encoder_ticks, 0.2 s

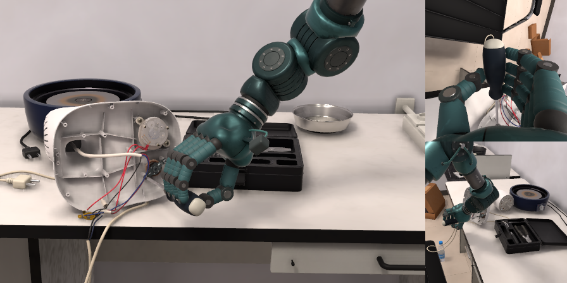R joints -25 46 108 -49 24 -63, 385 433 89, -38 59 -72, -20 71 68, 24, tips 0 -23 145, 35 19 146, 12 20 145, -12 18 146, -35 16 146. Camera -571 403 510, 94 -1 -33, 0 -100 2
1759,2571,3272,1492,2316,1331,24,0,-23,145,35,19,146,12,20,145,-12,18,146,-35,16,146

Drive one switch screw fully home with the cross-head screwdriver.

1793,2606,3276,1417,2284,1310,9,0,4,133,35,7,142,12,5,140,-12,8,142,-35,6,143
